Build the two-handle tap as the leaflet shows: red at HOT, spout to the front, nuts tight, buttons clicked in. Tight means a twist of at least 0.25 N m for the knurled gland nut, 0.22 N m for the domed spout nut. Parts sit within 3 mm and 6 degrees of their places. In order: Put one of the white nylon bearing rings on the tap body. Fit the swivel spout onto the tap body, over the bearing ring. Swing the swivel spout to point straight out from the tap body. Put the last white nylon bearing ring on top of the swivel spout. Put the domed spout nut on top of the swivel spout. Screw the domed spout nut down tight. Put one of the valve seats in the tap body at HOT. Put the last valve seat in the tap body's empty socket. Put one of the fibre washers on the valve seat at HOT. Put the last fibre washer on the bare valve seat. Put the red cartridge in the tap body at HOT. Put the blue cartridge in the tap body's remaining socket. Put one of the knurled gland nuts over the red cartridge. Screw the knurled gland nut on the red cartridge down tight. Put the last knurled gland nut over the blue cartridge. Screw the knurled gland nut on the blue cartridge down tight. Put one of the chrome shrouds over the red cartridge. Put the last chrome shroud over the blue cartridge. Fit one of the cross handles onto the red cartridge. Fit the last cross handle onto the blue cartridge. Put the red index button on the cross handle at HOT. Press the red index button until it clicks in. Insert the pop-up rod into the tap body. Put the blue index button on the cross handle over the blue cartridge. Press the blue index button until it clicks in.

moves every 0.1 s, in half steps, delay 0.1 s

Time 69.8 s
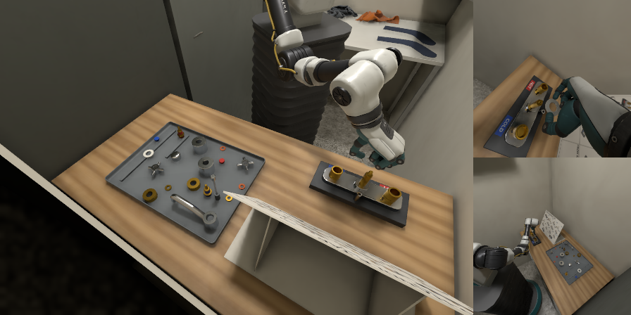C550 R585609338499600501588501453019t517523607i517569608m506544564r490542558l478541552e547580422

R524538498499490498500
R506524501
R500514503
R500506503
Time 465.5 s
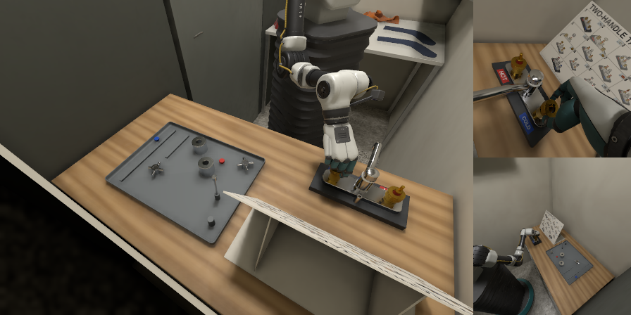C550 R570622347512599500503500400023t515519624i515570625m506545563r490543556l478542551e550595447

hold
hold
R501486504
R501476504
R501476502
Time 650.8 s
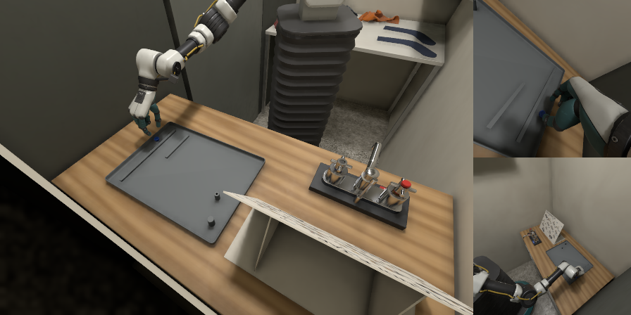C550 R418628402500600500449500414019t515523624i515571626m506543574r490540566l478539560e478573488

R498520504
R501510501500502500500
hold
hold
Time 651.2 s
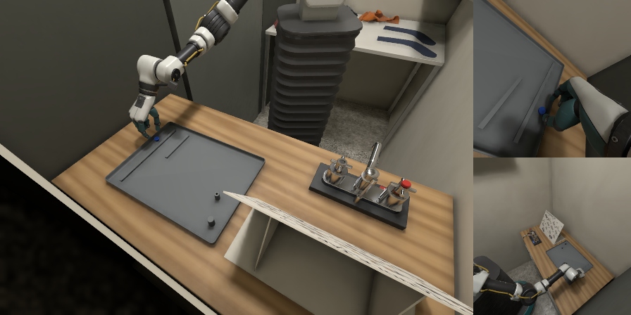C550 R417631402500600500448500414019t515523624i515571626m506543574r490540566l478539560e479574487

R504496502
hold
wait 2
R506512503
R507530504
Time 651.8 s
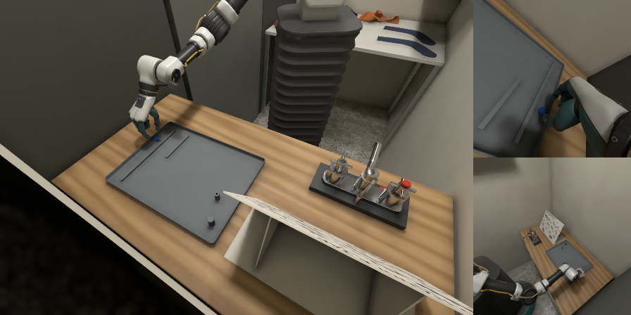C550 R418632402500600500448500414019t515523624i515571626m506543574r490540566l478539560e479574486

R508538503
R504532502
R503516500
R504504502
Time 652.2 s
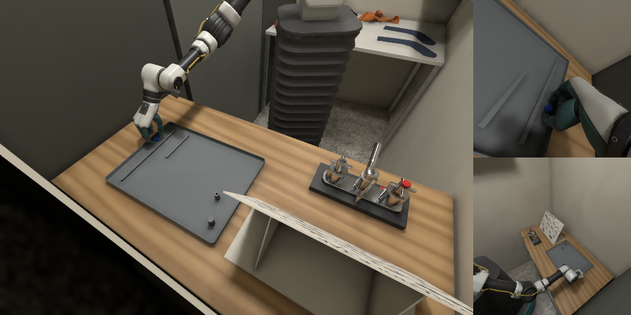C550 R418639402500600500448500414019t515523624i515571626m506543574r490540566l478539560e482575484

hold
hold
hold
Rt500505500i500493500
hold
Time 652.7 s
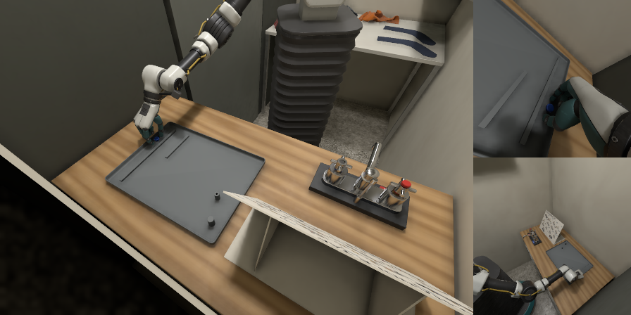C550 R418639402500600500448500414019t515523624i515571626m506543574r490540566l478539560e482576483

Rt500505500i500493499
Rt500504500i500493500
Rt500504500i500494500
Rt500504500i501494500
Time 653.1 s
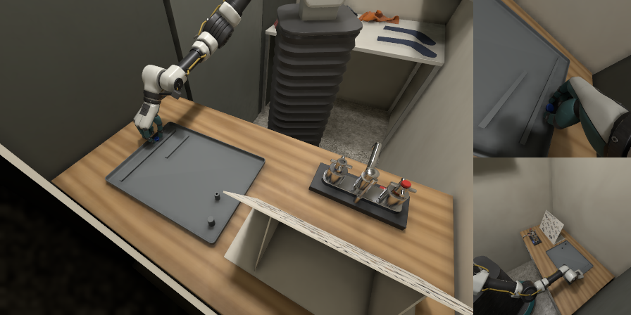C550 R418639402500600500448500414009t515529624i515562626m506543574r490540566l478539560e482576483

Rt500502499
Rt500507498i501493497m500500499r500500499l501501499
Rt501511497i502489496m500500497r500500497l501500497
Rt501512497l501500497
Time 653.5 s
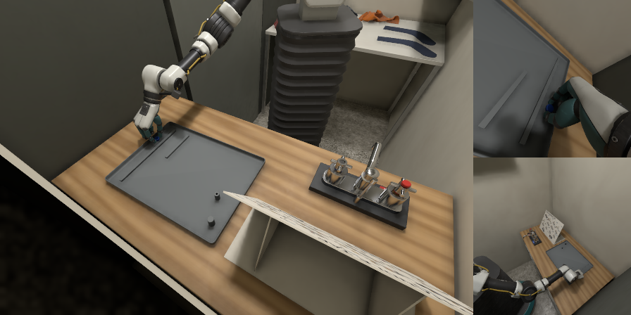C550 R418639402500600500448500414008t515529624i516560626m506543574r490540566l479539559e482576483

Rt501513496i501489496m500500497r500500497l501500497
Ri501489496m500500497r500500497l501500497
R506488500501498501500t501512497m500500497
R513472499t501511497m500500497r500500497l500500498
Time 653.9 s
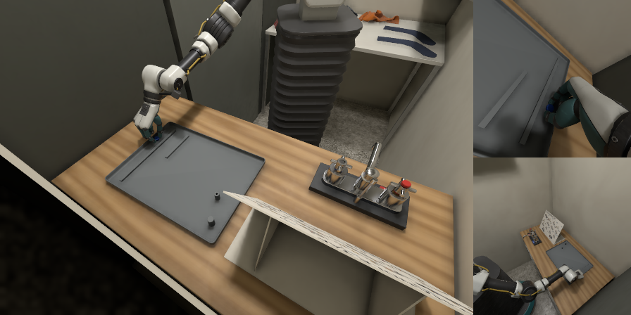C550 R418639402500600500448500414006t515530624i516559625m506544570r490540562l479539556e482576483

R533458491500494500500
R563456480500488500500t501512497m500500497r500501497l500501498
R587458471500484500500
R597458467500482500500
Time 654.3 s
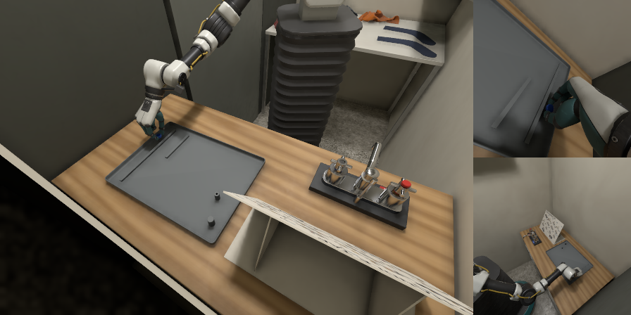C550 R424633400500600500452500412006t515530624i516559625m506544567r491540559l479539553e481577488

R600458464499482499500m500500497r499501498l500501499
R602458463499482499500
R600458464500482500500
R602456465500480500500m500501499r500502499l500501499
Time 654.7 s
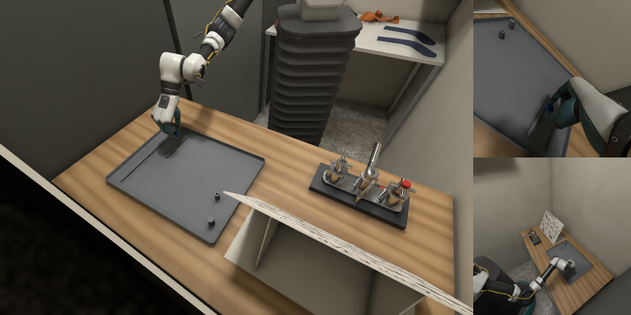C550 R444626393500600500463500407006t515530624i516559625m506544564r490542556l479541552e485581489

R602456465500480500500
R600456464500482500500
R602456463501482499500
R602456463501482499500
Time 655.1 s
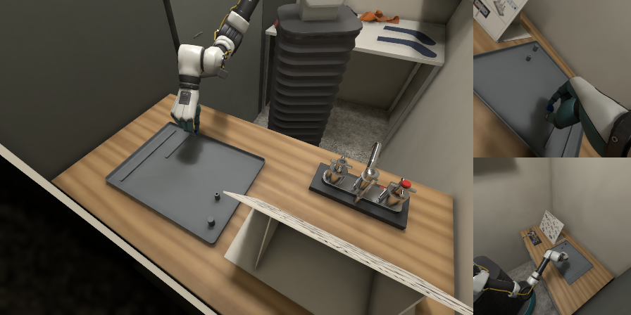C550 R464617386499600500476500403007t515530624i516559625m506545563r490543556l478542551e493586484

R597458467500482500500
R593460468500482500500
R579466473500486500500
R559474481499490499500
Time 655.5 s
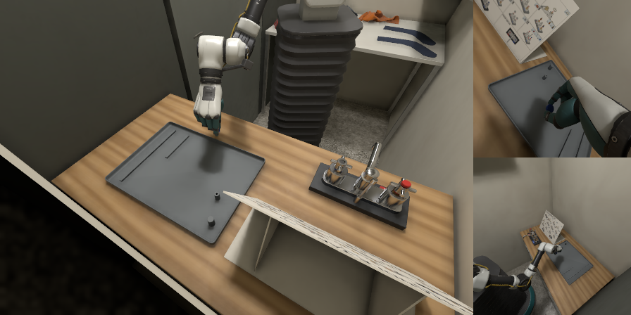C550 R486609377499600500490500401007t515530624i516559625m506545562r490543556l478542551e508589472

R537482490499494499500
hold
hold
R501496501
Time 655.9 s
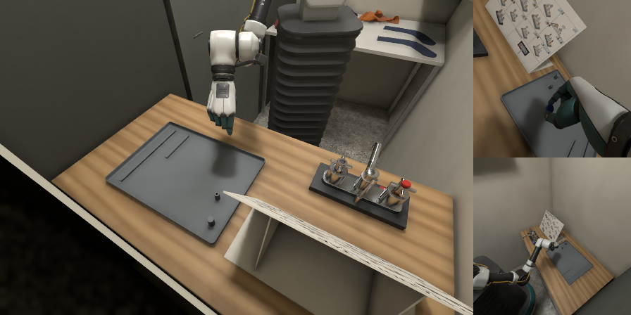C550 R492606375500600500493500400007t515530624i516559625m506545562r490543556l478542551e511589470

hold
hold
hold
B501501504
B503504517
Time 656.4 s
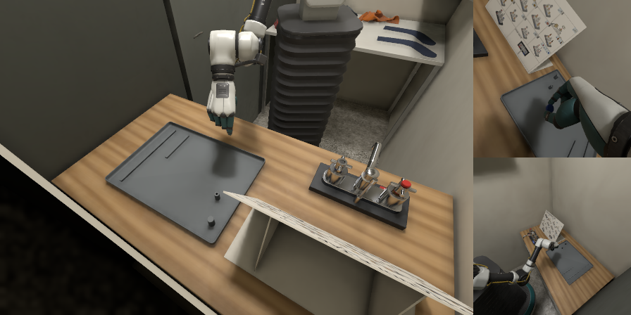C550 R492606375500600500493500400007t515530624i516559625m506545562r490543556l478542551e511589470

B505509536
R506498497 B507513551
B509515560
R506498498501500502500 B509515562
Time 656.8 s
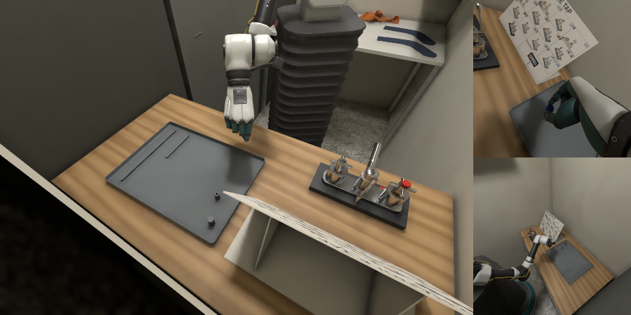C550 R512606363500600499505499400007t515530624i516559625m506545562r490543556l478542551e523589457

B508514558
B507511547
B505507531
hold
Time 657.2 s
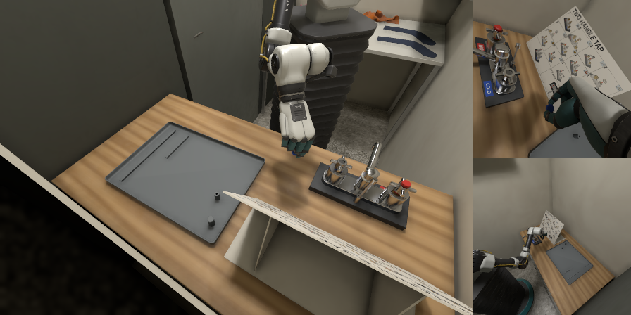C550 R540606350499600500519500402007t515530624i516559625m506545562r490543556l478542551e534589447

hold
hold
hold
hold
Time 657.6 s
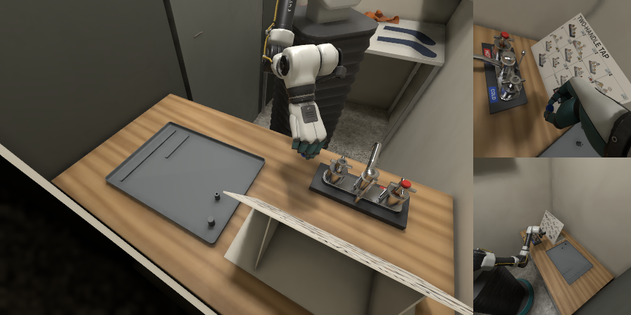C550 R543606349500600500521500402007t515530624i516559625m506545562r490543556l478542551e535589446

R509496500
R521496501
R540496500
R569498499
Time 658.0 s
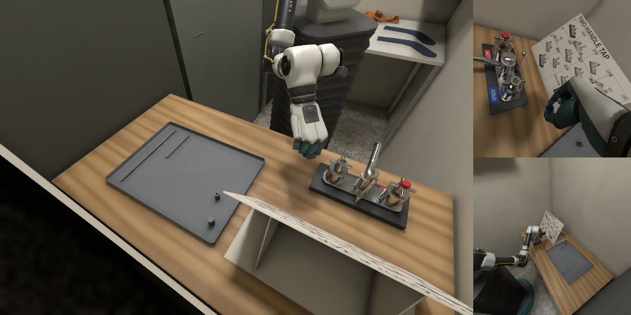C550 R546606349500600500521500402007t515530624i516559625m506545562r490543556l478542551e539589445

R590498497500502500500
R601496496t503512497
R595496497
R565506501
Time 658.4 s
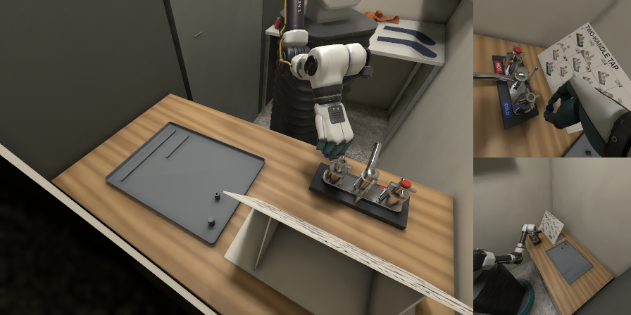C550 R564606348500600500521500402007t516530624i516559625m506545562r490543556l478542551e557589444

R530516503
R508516503t500512497
R503510501
R503502501
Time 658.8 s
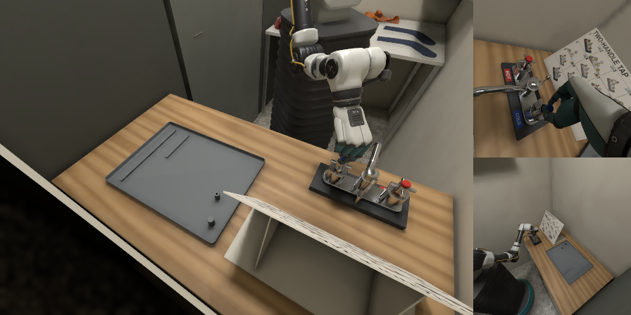C550 R570609348500600500520500402007t517530624i516559625m506545562r490543556l478542551e561589445

hold
hold
hold
hold
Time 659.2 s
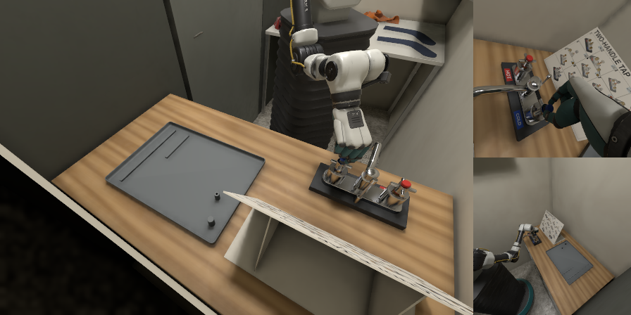C550 R570610347500600500521500402007t517530624i516559625m506545562r490543556l478542551e561589445

hold
hold
Rt499512497
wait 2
R504498503500502500500
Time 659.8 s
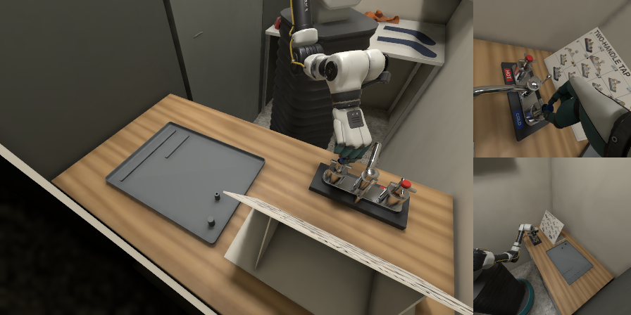C550 R570610347500600500521500402007t516530624i516559625m506545562r490543556l478542551e561589445

R503502501
R504504500
R503506501
R503504501
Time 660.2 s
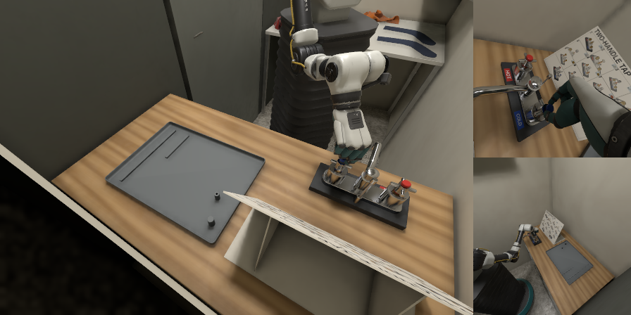C550 R570611347500600500520500402007t515530624i516559625m506545562r490543556l478542551e561589445

R502506504
R502504504
hold
hold
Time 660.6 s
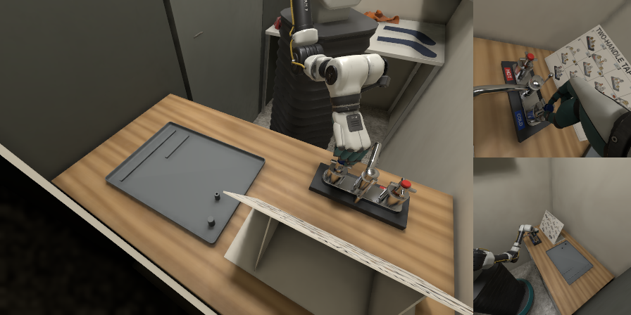C550 R570612347500600500520500402007t515530624i516559625m506545562r490543556l478542551e561590445

Rt501509498i501492498
Rt500503499i500497499
R501496502t500499500i500501500
Rt500497500i500503500
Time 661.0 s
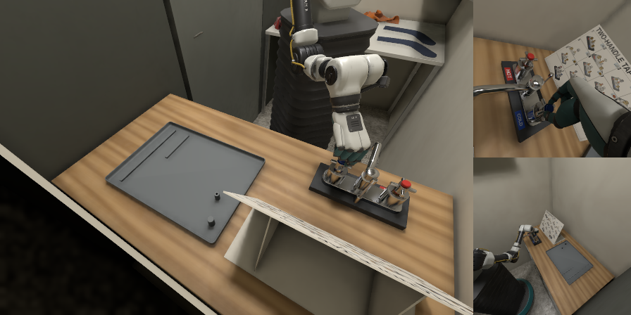C550 R570612347500600500520500402008t515529624i516560626m506545563r490543556l478542551e561590445

Rt500495500i500505500
hold
Rt500499500i499504500m500499503r500498502l500499502
Rt500501500m500499504r500499504l500499503
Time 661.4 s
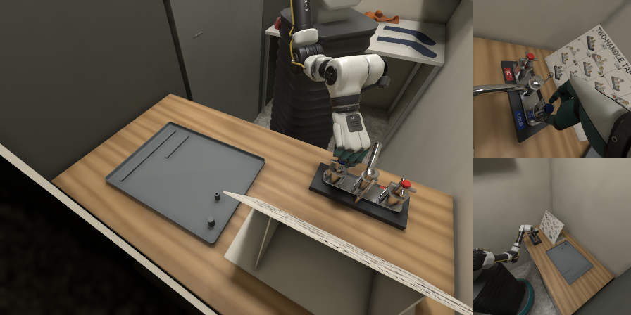C550 R570613347500600500520500402014t515525625i516564626m506545563r490543556l478542551e561590445

Rt500502500m500497506r500498507l501497504
Rm500500507l501498505
R503494501m500500505r500500504l500500503
R501488502r500500502l500500503
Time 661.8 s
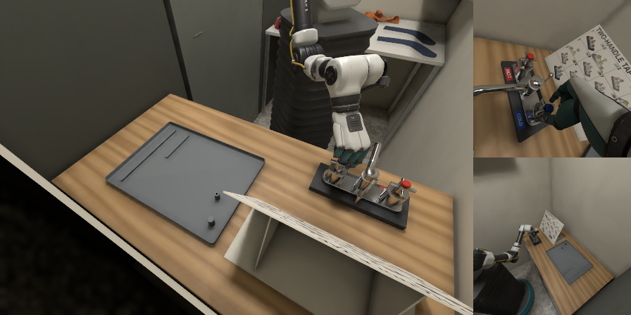C550 R570612347500600500520500402013t515526624i515567626m507542569r490541562l479539555e561590445

R501480502m500500502r500500502
R500476504m500500502
R502478504m500500502r500500502l500500502
R502486504r500499501
